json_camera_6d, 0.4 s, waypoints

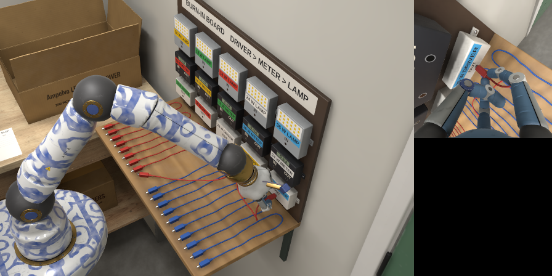R 166 157 1266, 45 43 78, -72 69 3, 22, tips 0 27 100, 11 11 145, -9 10 145. Base. Camera 1053, 2 -73 -68
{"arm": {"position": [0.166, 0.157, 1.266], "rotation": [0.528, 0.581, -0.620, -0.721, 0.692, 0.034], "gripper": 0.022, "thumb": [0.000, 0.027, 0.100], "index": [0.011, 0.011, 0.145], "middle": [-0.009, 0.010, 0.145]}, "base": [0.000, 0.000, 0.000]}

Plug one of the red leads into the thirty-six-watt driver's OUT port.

{"arm": {"position": [0.170, 0.155, 1.270], "rotation": [0.531, 0.580, -0.618, -0.716, 0.697, 0.038], "gripper": 0.032, "thumb": [0.000, 0.028, 0.102], "index": [0.018, 0.015, 0.144], "middle": [-0.015, 0.014, 0.144]}, "base": [0.000, 0.000, 0.000]}
